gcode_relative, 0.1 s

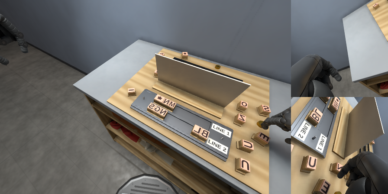R 320 -338 943, 19 -17 -97, 66 75 0, 25, tips 15 19 124, 15 75 125, 7 44 74, -10 41 66, -21 39 59. L 390 397 1107, 0 0 -100, -98 17 0, 25, tips 15 -19 124, 15 -75 125, 6 -43 74, -10 -40 66, -21 -39 59. Base. Head 7 42. Camera 146 10 1271, 63 9 -77, 12 -99 -2

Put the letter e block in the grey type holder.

T1 G91 G1 X0.3 Y0.7 Z-4.5 A0.0 B0.0 C0.0 S24.8
T2 G91 G1 X0.0 Y0.0 Z0.0 A0.0 B0.0 C0.0 S25.1
